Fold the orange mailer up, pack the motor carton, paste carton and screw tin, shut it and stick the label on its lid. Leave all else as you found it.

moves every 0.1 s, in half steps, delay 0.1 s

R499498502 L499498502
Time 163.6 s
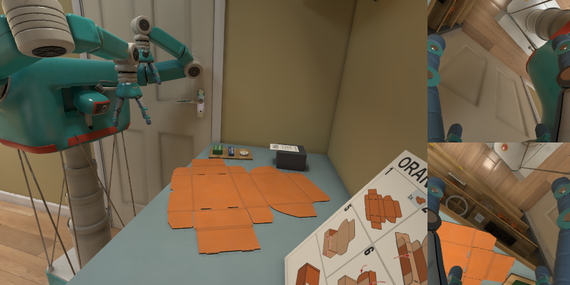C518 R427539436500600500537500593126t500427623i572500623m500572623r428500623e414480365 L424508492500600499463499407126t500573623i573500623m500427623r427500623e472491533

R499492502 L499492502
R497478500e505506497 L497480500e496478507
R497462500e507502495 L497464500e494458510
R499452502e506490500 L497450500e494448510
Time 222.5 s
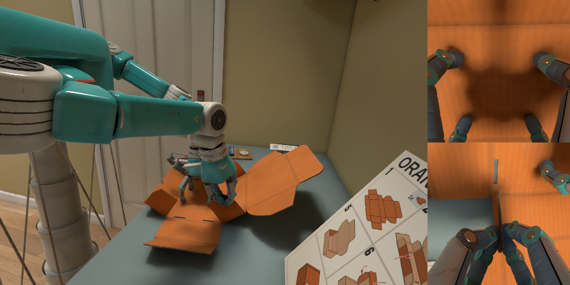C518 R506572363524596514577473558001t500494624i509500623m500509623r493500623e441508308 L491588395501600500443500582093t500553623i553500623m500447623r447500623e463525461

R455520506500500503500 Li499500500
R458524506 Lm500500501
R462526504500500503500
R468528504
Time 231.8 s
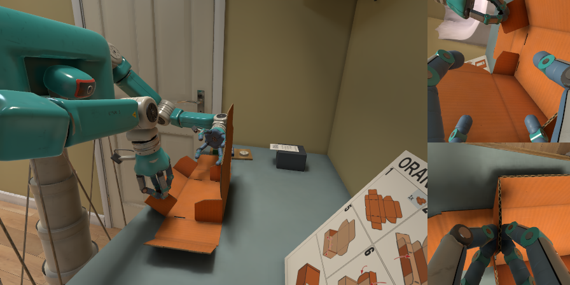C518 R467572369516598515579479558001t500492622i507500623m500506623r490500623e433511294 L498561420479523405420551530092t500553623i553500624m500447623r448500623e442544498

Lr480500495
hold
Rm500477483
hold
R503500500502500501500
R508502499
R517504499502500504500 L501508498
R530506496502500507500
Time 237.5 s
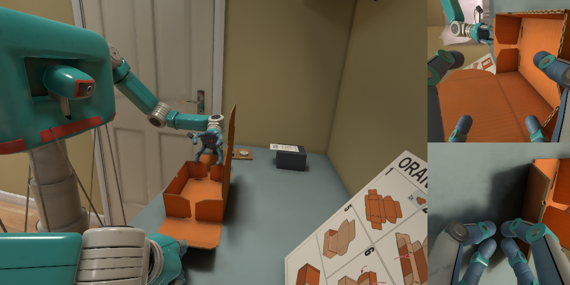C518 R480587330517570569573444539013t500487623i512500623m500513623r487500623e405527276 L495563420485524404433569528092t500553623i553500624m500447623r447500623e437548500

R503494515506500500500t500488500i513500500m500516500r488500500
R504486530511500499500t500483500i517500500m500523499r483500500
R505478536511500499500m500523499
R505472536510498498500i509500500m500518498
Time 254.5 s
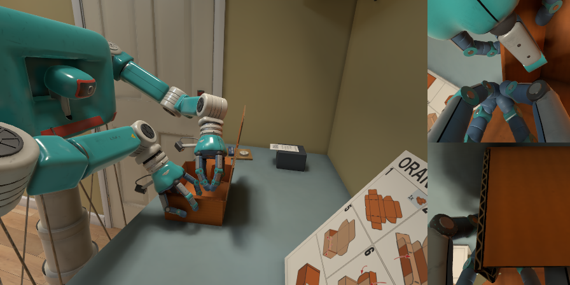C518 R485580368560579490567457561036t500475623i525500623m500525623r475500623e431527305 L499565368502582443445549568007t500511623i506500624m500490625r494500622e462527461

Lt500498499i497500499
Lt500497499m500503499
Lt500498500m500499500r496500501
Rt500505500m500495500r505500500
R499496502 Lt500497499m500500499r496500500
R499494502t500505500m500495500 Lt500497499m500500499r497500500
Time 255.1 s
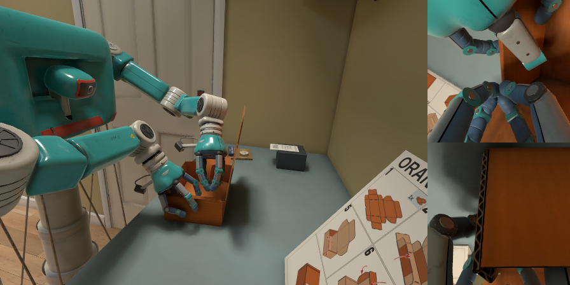C518 R485580367560579490567457561035t500476623i525500623m500524623r475500623e430527305 L499565368502582443445549568007t500510624i506500624m500489625r491500623e462527461

Rt500500499m500494500r501500500 Lt500497499
Rt500499500m500495500 Lm500499500r497500501
Rm500494500r499500500 Lm500499500
Rt500501500i497500499m500498499r502500499 Lt500499499i497500498m500501499r499500500
Rt500512495i482500493m500483491r518500492 Lt500498498i492500496m500506497r505500498
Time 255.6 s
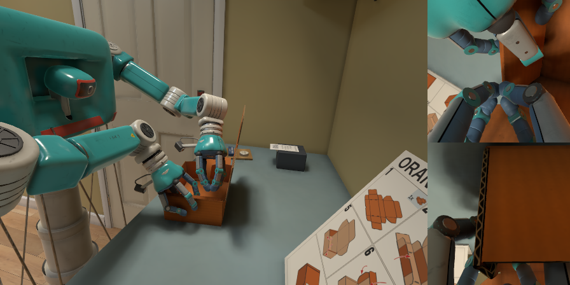C518 R485580368560579490567457561027t500477623i525500624m500518624r478500623e431527305 L499565368502582443445549568007t500509624i506500624m500488624r488500623e462527461

Rt500523488i469500482m500471479r531500481
Rt500527482i464500474m500464470r537500472 Lt500498498
Rt500520486i476500483m500469473r531500476
Rt500517488i479500486m500470474r530500477
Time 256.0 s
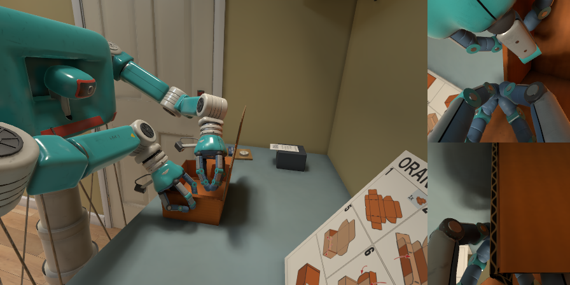C518 R485580368560579490567457561010t500487619i512500618m500510620r486500620e431527305 L499565368502582443445549568005t500509623i504500624m500491623r491500622e462527461

R497498500t500517489
Rm499470474
Ri479501486m499470474
L498498499
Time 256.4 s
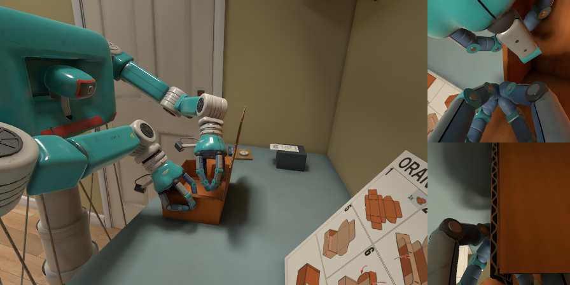C518 R485580368560579491566456561010t500487619i512500618m500510620r486500620e431527305 L499565368502582443445549568005t500509622i504500624m500491623r491500622e462527461

Ri479501487m499470474r530501477 L490506496500502500500
Ri480501487m499470474r531501477 L484514494500506500500t500498499i494500497
Ri480501487m498470474r531501477 L487516497
Ri480501486m498470473r531501476 L494514500
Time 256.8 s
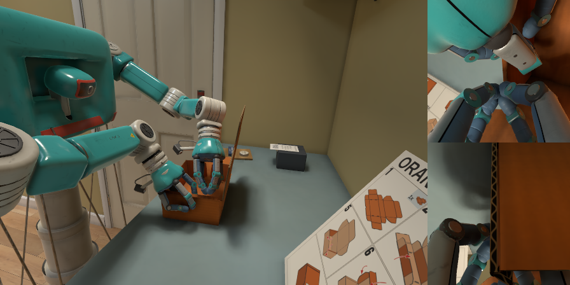C518 R485580368560579491567457561010t500487619i512500618m500510620r486500620e431527305 L497568367500582443447549570005t500509622i504500624m500491623r491500622e461528460

Ri480501487m498470474r531501476 L499512502
Ri480502487m498470473r531501476 L499516502t500490493i481500486m500518488r515500490
R500498500i480502487m498469473r531501475 L500518503t500482486i469500472m500530476r527500479
R500500500t499517488i480502487m498469473r531502475 L502520504t500480482i465500463m500534468r531500472
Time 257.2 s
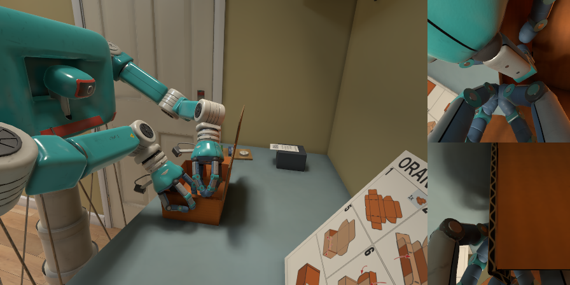C518 R485580367560579490567457561010t500487619i512500618m500510620r486500620e431527305 L497569368500582443447549570000t500506620i504500623m500492622r493500620e460529461

R500502500t499517488i480502487m497469473r531502475 L503522503t500481485i466500467m500531472r528500476
R500502500t499517488i481502487m497469473r531502475 L505524504t500484489i470500473m500526478r523500482
Rt499517488i481502487m497469472r531502474 Lt500487493i475500480m500521484r518500487
Rt499517488i481502487m497469472r532502474 Lt500491496i480500486m500516490r512500492
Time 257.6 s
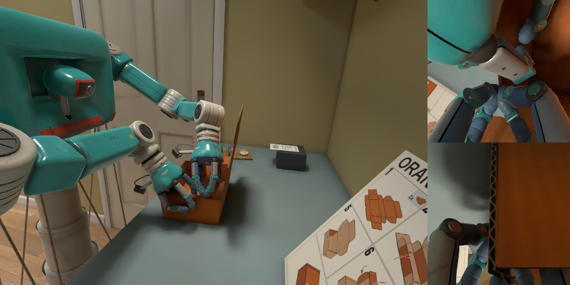C518 R485580367561579490566456561010t500487619i511500618m500510620r486500620e430527305 L497570367500581442448550569000t500505619i504500623m500494621r495500620e460529461

Rt499517489i481502488m497469472r532502474 L503524505t500495499i486500491m500511494r507500496
Rt499517489i481502488m497469472r532502474 Lt500498501i491500495m500506497r502500499
R500502500t499515491i485503491m496473478r528502479
R498500499t499509495i493503497m496480485r521503486 L503528505
R497496497500500500500t499505497i499503500m495484489r516503490 L503530505
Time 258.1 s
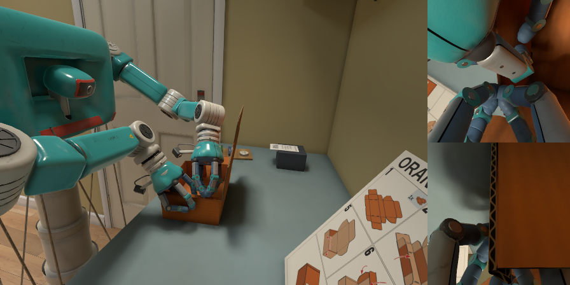C518 R485580367561579490566456561010t500487620i511500618m500510620r486500620e430527305 L497570368500581442448550569000t500505620i505500624m500492622r492500621e460530461

Rt499502499i504503502m495488492r513503493 L503532508t500497500i489500494
R497496500t499500500i506503503m495491494r510503495 L502534510
Rt499499500i506502503m496493496r508503496
Rt499498501i505502502m496494497r506503497
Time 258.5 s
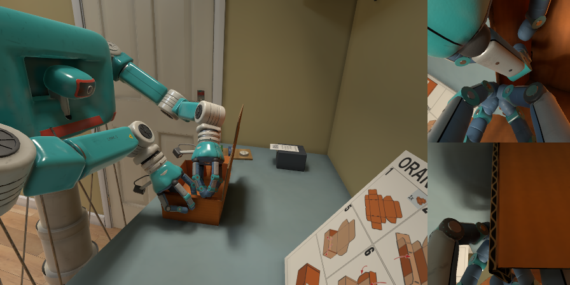C518 R485580367561579490566456561012t500486620i514500620m500511621r486500620e430527304 L497570368500581441448551569000t500505621i506500624m500492622r492500621e460530461

Ri498500498m498496498r504503498
Rt500498501i497500498m498496498r503503499
Ri498500499m498497498r502502499
Rt500500499i501500501m499499499r501501499
Ri503500502m500501500r500500499
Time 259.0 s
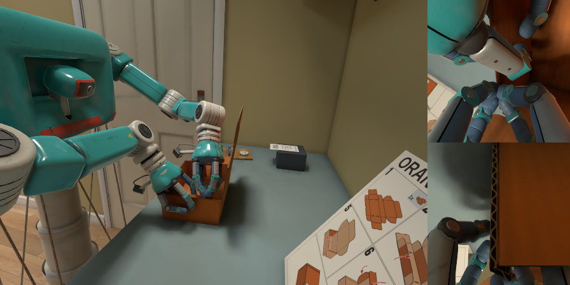C518 R484580367561579490566456561016t500483621i516500620m500512621r485500621e430527304 L497570368500580441448551568000t500505621i506500624m500492622r492500621e460530462

Rt500499500i505500502m500501500r499500500
Rt500497501i506500501m500502500r498500500
Rt500496500m500503499r497500500
Rt500497500r497500500
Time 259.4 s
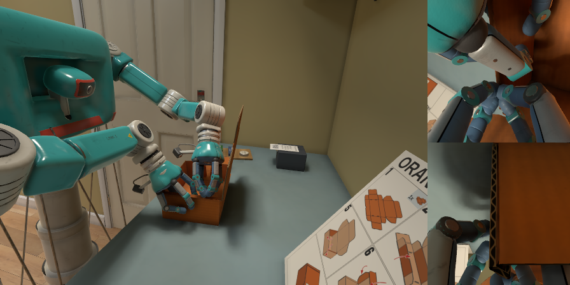C518 R484580368561579490566456561019t500483621i520500622m500515622r483500621e430527304 L497570368500580441448551568000t500505621i506500624m500492622r492500621e460530462

Rm500502499
Rr499500500
Rm500501500
hold
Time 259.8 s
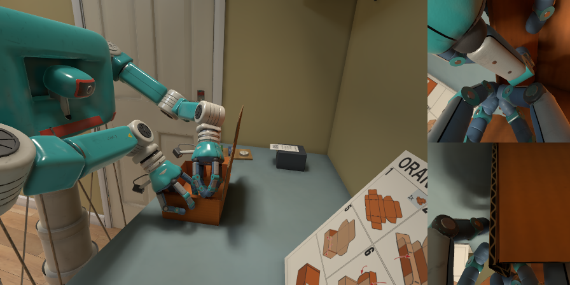C518 R484580367561579490566456561025t500480621i523500622m500518621r481500621e430527304 L497570368500580441448551568000t500505621i506500624m500492622r492500621e460530462

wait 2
Rm500499500
L501536508
hold
L501534508
Rm500499500 L500522503
L500506500e505492497
L500486497e510486498
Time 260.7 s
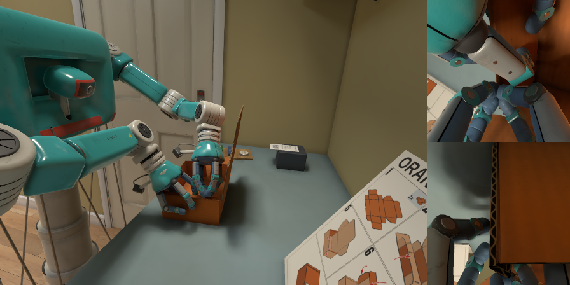C518 R484580367561579490566456561025t500480621i523500622m500518621r481500621e430527304 L497570368500581442447550569000t500505621i506500624m500492622r492500621e460530461

Rm500499500 L498468496e508484499
L497470497t500495498i487500493m500508496r505500498
Rm500499500 L497486500t500494497i486500492m500509495r506500497
Lt500493496i485500491m500511494r508500496
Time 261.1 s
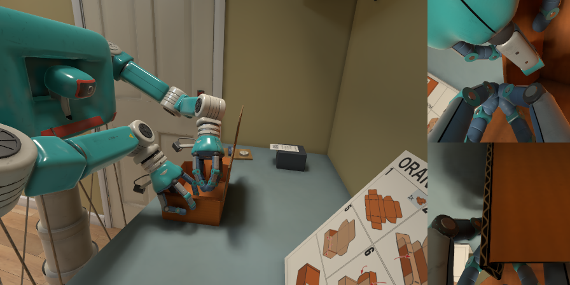C518 R485580367561579490566456561025t500480621i523500622m500518622r480500621e430527304 L497565368500582443447548570001t500507622i506500624m500493622r492500621e462527461

Lt500492496i484500490m500512494r509500495
Rt500500502i502500501m500499501r495500502 Lt500491495i482500489m500513493r510500494
Rm500503501 Lt500491495i481500488m500514492r511500493
Rt500501502m500503501 Lt500497499i490500495m500505498r502500499
Rt500503501 Lt500499499i493500496m500502498r499500500
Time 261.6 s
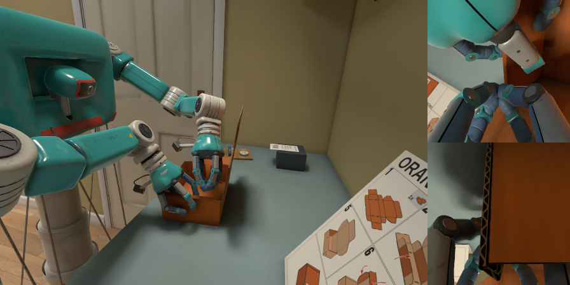C518 R485580367561579490566456561025t500479622i524500623m500518622r477500622e430527304 L497565368500582443447548570000t500506622i505500624m500493622r493500621e462527461

Rt500505500 Lm500502498
Rt500504498i493500498m500494498r506500498 Lm500503498r501500500
Rt500514492i477500489m500478489r522500490 Lr502500499
Rt500519488i470500483m500472483r529500484
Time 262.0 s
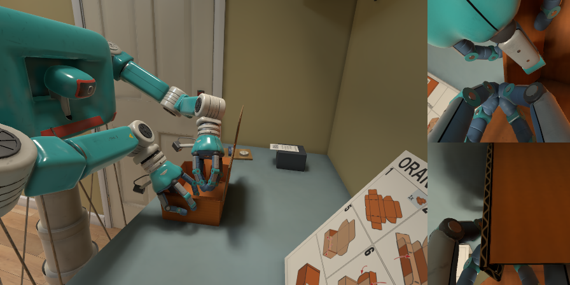C518 R484580367561579490566456561023t500482623i523500623m500518622r478500622e430527304 L497565367500582443447548570002t500507622i506500624m500492622r491500622e462527461

Rt500515491i480500489m500480488r519500490 Lt500498499i493500496
Rt500513493i488500494m500482488r516500491
Ri487500493m500481487r517500490
Rt500513492m500480487r518500489
Rt500514491i486500492m500479486
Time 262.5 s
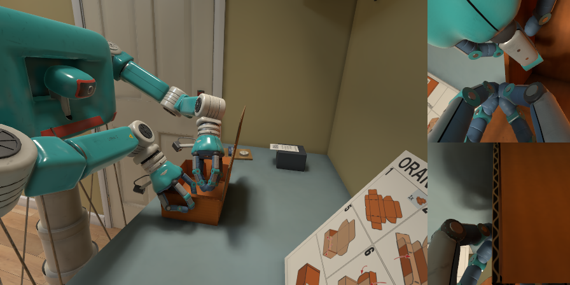C518 R485580367561579490566456561011t500488620i512500618m500512620r486500619e430527304 L497565367500582443447548570002t500508622i506500624m500492622r491500621e462527461

Ri485500492r519500488
Ri485500491m499478484r520500487 Lm500503498
Rt500515491i484500491m499477484r521500487
R499496502t500515490i483500490m499477483r521500486
Rt500516489m499476482r522500485 Lt500499498i494500496
Ri482500489m499476481r523500484
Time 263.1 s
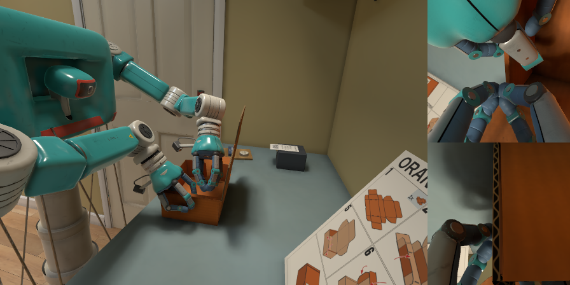C518 R485580367561579490566456561010t500488620i512500619m500511620r486500619e430527304 L497565367500582443447548570002t500508622i506500624m500492622r491500621e462527461

Rt500517489m499475481 Lt500499499
Rt500517488i481500488m499474480r524500483 Li494500497
Rm498474479r525500482
Rt500518487i480500487m498473478r525500481
Rm498473477r526500480
Rm498472477
Ri479500487m498472477
Rm498472476r527500479
Rm498472477
Rm498472476
Rt499518487m498472476
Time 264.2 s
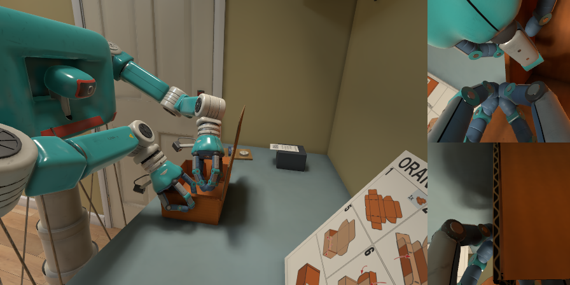C518 R485580367561579490566456561010t500488620i512500619m500511620r486500619e430527304 L497565367500582443447548570003t500508622i506500624m500492622r491500621e462527461

Rt499518487i480500487m498472476
Rt499518487m497472476
Rt499518487m497472476
Rt499518487m497472476r527500478
Rt499518487m497472476
Rt499518487m497472476
Rt499518487m497472476
Rt499518487i481500488m497472476r528500478
Rt499518487m497472476r528500477
Rt499518487m497472475
Rt499518487m497472475
Rt499518487m497472475 Lm500502499
Rt499518487m497471475
Rt499518487m497471475
Rt499518487i482500489m497471475r528500476
Rt499518487m497471475
Rt499518487m496471475
Rt499518487m496471475r529500476
Rt499518488m496471475
Rt499518488i482500490m496471475
Rt499518487m496471475r529500475
Rt499518487m496471475
Rt499518488i483500490m496471475
Rt499518488m496471475
Rt499518487m496471474 L498498499
Rt499518487m496471474r529500474 L500500494
Rt499518487m496471474 L498504493
Rt499518488m496471475 L498508496
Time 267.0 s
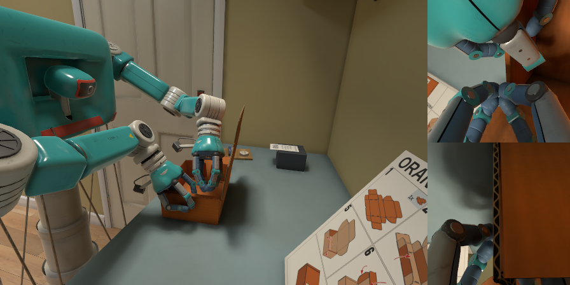C518 R485580367561579490566456561010t500488620i512500619m500511620r486500619e430527304 L497566367500582443447548570003t500508622i506500624m500492622r491500621e462527461

Rt499518488m496471475 L499510502
R498498499t499518488i484499491m496471475r530500474 L499510504
R498502499t499518487m496471474 L499510504
R499504502i475500480m500472477r526500481 L499512504t500499499
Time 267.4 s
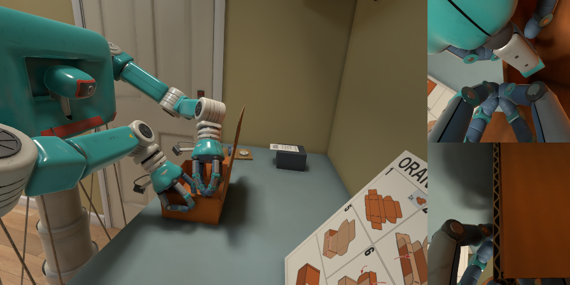C518 R485580367561579491566456561010t500488620i512500619m500511620r486500619e430527304 L497568367500582443447549570003t500508621i506500624m500492622r491500621e461528460

R499504502 L499512504t500498498i492500495m500505497r504500498
R500506500 L500514506t500492495i483500488m500514491r513500492
L502514504t500487492i475500481m500521485r520500487
R500506500 Lt500488493i476500482m500520486r518500488
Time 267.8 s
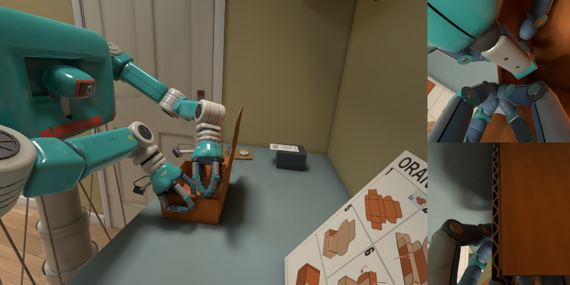C518 R484580367562578490566456561010t500488620i512500619m500511620r486500619e430528304 L497570368500582443447549569000t500506619i505500623m500493621r492500621e460529461

Lt500492497i481500488m500514492r512500493
Lt500496500i487500494m500508497r505500498
Lt500498501i490500495m500505498r503500499
R500508500 L502514501
R500510500 L502520501t500498500i489500494m500506497
R500512500 L500526503m500507497
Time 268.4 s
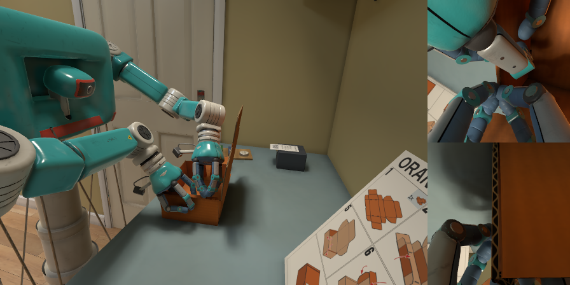C518 R484580367562578490566455561010t500488620i512500619m500511620r486500619e430528304 L497569368500582442447549569000t500505620i506500624m500493622r492500621e460529461

R500514500 L500530503t500497500i488500494
L500534503
R500516500 L502538504
L502538504504500501500t500498500i488500493
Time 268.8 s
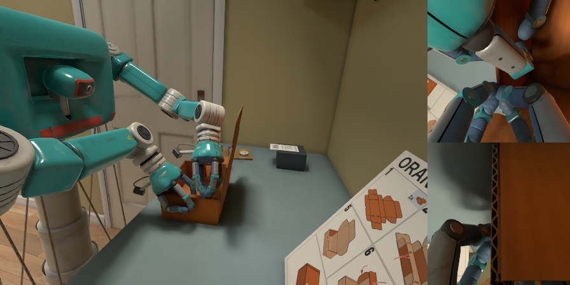C518 R484581367562578490566455561010t500488620i512500619m500511620r486500619e430528304 L497570368501581441448551569000t500504620i506500625m500493622r492500622e460529461

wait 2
L502538507
L503538508
L504538511
L502538513
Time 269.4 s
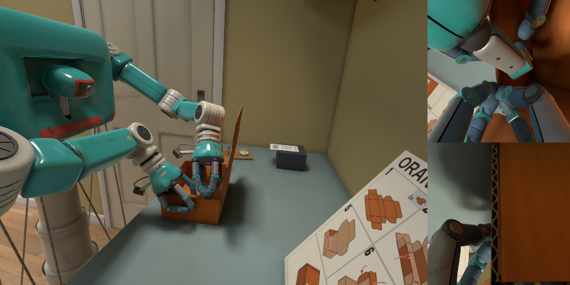C518 R484581367562577490566455561010t500488620i512500619m500511620r486500619e430528305 L497570368501580440448551568000t500504620i507500624m500493622r492500622e460530462

L502538513
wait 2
Rt500515490i480500486m500477483r522500486 L502538513
Rt500513492i484500489m500480486r518500489
Rt500511494i486500491m500483489r516500491
Rt500510494i488500492m500485490r514500492
Rt500509495i490500494m500486492r512500494
Rt500508495i491500494m500487492r511500494
Rt500506496i494500496m500490494r508500496
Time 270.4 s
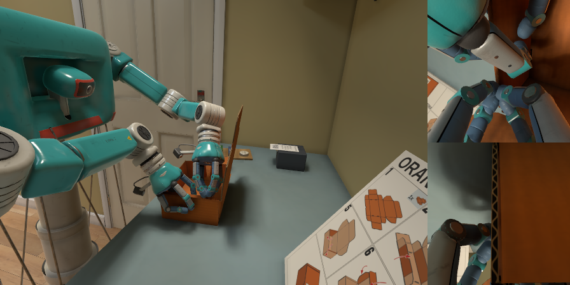C518 R484581367562578490566455561011t500488620i512500619m500511620r486500619e430528305 L497570368501580440448552568000t500505621i508500625m500493622r492500622e460530462

Rt500504498i497500498m500493496r505500498
Rt500502499i499500500m500496498r502500499
Rt500501500i501500501m500497499r501500500
Rt500500501i502500502m500498500r499500501
Rt500499501i503500502m500499500r499500501
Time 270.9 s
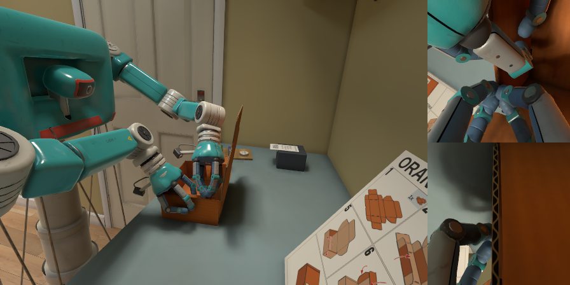C518 R484581367562578490566455561012t500487620i513500618m500512620r486500619e430528305 L497570368501580440448552568000t500505621i508500625m500493622r492500622e460530462

Rr498500501
Rt500499500m500499499
Rt500501500i499500499m500497499r501500500
Ri499500500r501500500
Rm500498500 L501532508
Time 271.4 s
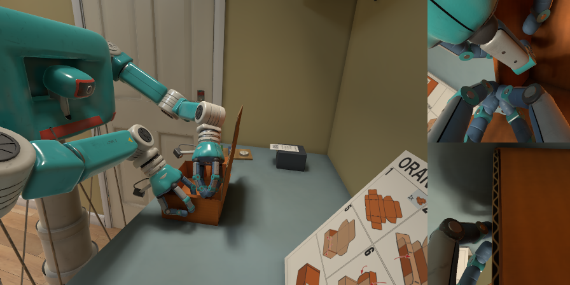C518 R484582367561578490566456561014t500486621i515500620m500513620r484500620e430528305 L497570368500580440448552568000t500505621i508500625m500493622r492500622e460530462

Ri501500501 L501526508
L500522506
Rm500497499 L499518504
Ri499500500r500500501 L499516504
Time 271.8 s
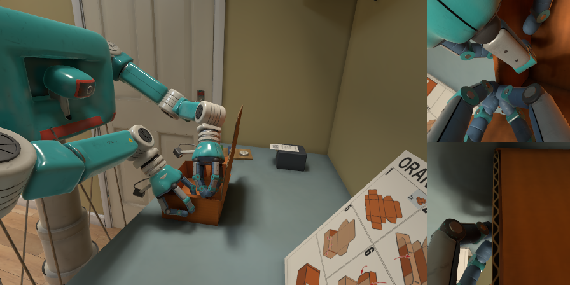C518 R484582367561579490566456561014t500486621i516500621m500513621r484500620e430528305 L497570368500581441448550569000t500505621i508500625m500493622r491500622e460529462

L500512503
Rt500502500i499500500 L500510503
L499508502
hold
